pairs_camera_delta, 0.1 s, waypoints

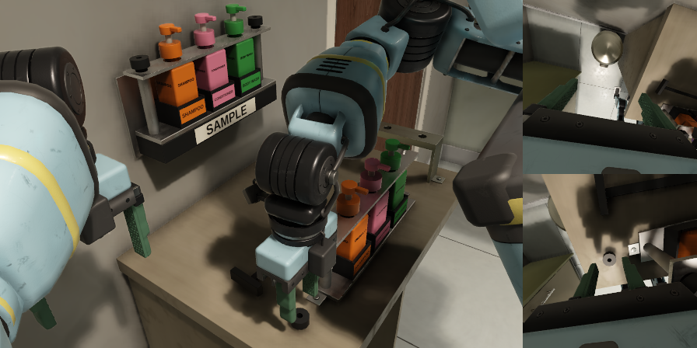R 51 169 583, 6 84 54, 61 -46 65, 43. L -176 110 462, 6 84 54, 61 -46 65, 110. Base. Camera 1309, -6 -84 -54

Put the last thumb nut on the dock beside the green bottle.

R: position x=+1 y=+7 z=+5 | L: position x=+0 y=-1 z=+0 | base forward=+0 left=+0 turn_left=+0.0
